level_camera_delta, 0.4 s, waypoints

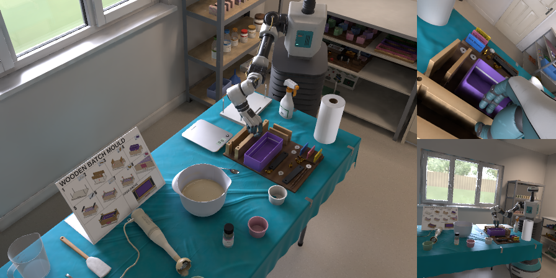R 220 1343 1537, 0 100 0, 79 0 -61, 22, tips 15 28 124, 23 65 126, 6 65 125, -10 40 66, -21 39 60. Base. Camera 1434, 0 67 74, 100 0 0

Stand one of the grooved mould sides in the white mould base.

R499520500499500501498t500502500i500497500m500498500r500500499l500500499 B500500500
